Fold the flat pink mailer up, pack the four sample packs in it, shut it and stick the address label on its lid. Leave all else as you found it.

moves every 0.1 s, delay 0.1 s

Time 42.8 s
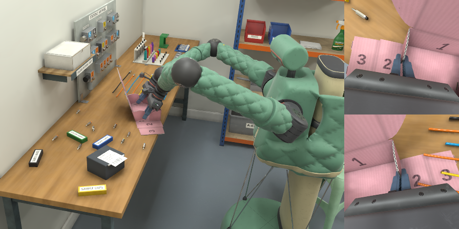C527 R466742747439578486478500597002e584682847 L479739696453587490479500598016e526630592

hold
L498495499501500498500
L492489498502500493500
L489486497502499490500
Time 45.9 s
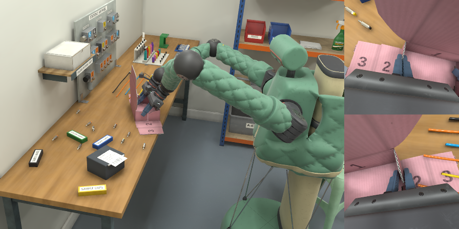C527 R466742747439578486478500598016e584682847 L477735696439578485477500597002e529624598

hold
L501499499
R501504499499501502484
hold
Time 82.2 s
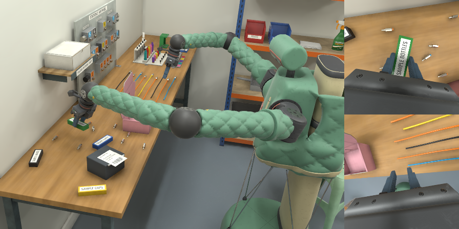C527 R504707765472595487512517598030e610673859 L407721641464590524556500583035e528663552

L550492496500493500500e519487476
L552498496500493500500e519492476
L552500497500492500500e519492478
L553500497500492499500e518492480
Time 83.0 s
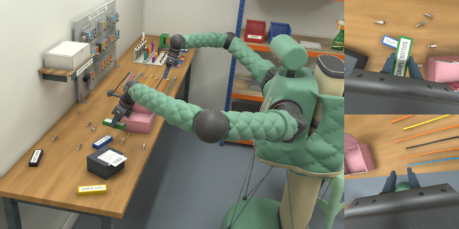C527 R504707765472595487512517598030e610673859 L451718637459590516536500593035e548651528

L550499509500492500500e507494496
L542499522500493499500e495491510
L531500536500494499500e482488526
L519501546500495499500e473487537
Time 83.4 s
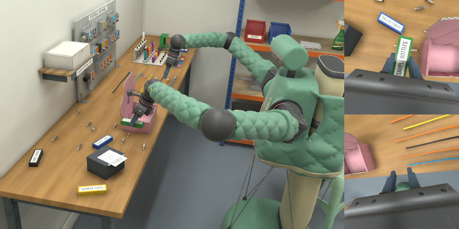C527 R504707765471595487512517598030e610673859 L471717644457590511525500597035e552648526

L510500551500496500500e469488544
L506500551500496500500e469489547
L507499551500496500500e470490549
L506500549500497500500e473492548
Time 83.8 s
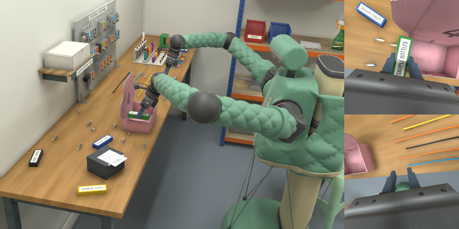C527 R504707765472595487512517598030e609673859 L475718666457590508519501598035e541641543

L504503547501497500500e474496548
L498509532
L494514516500499500500
L495511505
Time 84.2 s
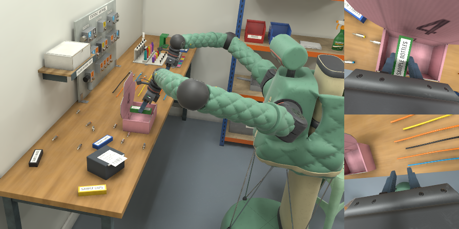C527 R504707765472595487512517598030e609673859 L476721683457590506515500599035e532638560

L498504501
L500499500
hold
hold
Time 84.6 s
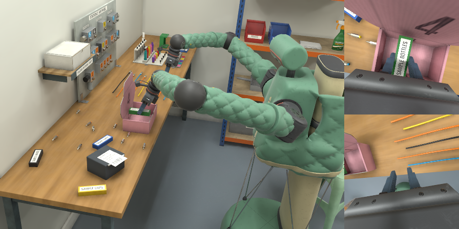C527 R504707765472595487512517598030e609673859 L475724685457590506515501599035e530640563

hold
hold
hold
L501498498
hold
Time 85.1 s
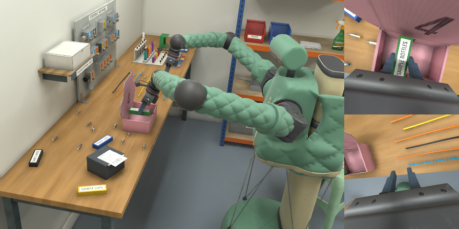C527 R504707765472595487512517598030e609673859 L475724685457590506515501599035e530640563

hold
hold
L499512499
L498526499e490516506
L497533499501501500500e489519508
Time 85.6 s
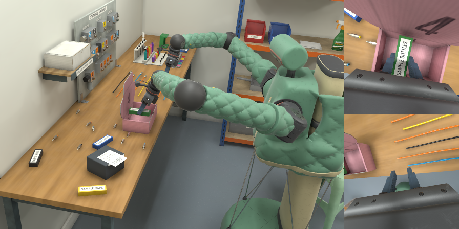C527 R504707765471595487512517598030e609673859 L474726684457590506515501599035e530641563

L498529499e490518506
L500524498
L501515499500500500515
L501507499
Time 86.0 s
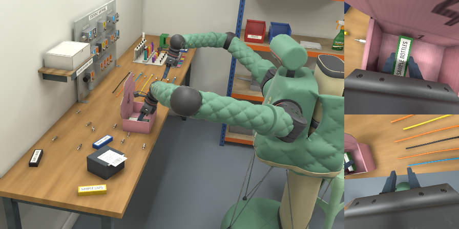C527 R504707765472595487512517598030e609673859 L473739684457590507515500599035e527647564

hold
L501499499
L501497499
L501486499
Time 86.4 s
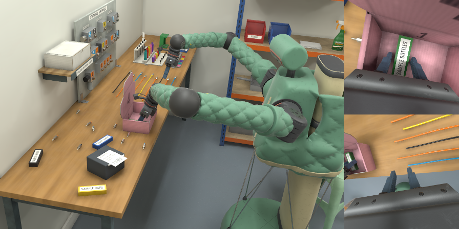C527 R504707765472595487512517598030e610673859 L473741684457590507515500599050e526649565

L503472498e504490501
L505460497e508483498
L507454493e511483493
L507461479500497499500e514488483
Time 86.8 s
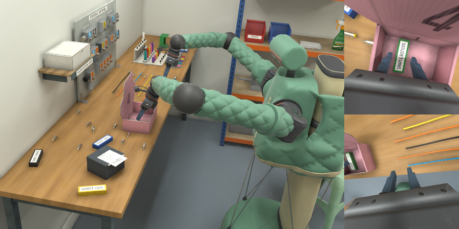C527 R504707765472595487512517598030e610673859 L474728684457590507515500599050e529643563

L505472464501493498500e516495474
L501484454502490496500e516503468
L497494449502488495500e516507467
L495498446502488495500e516510468
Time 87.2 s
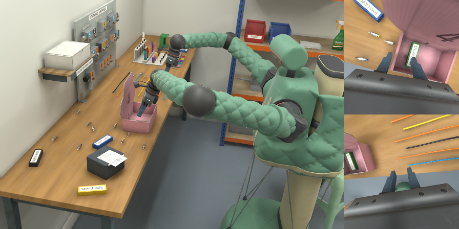C527 R504707765472595487512517598030e609673859 L475718668460592504504498600050e537639551

L494498446502487495500e517512468
L493497450503486495500e515512473
L490498453503485495500e512511479
L485498463502484494500
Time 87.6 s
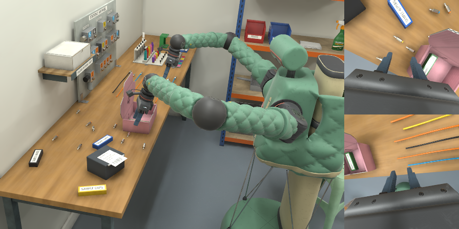C527 R504707765472595487512517598030e610673859 L471718645467594500483494598050e546643535

L480499474502483493500
L477499487503483494500
L474500495503483494503
L474500498502484494500e481501523
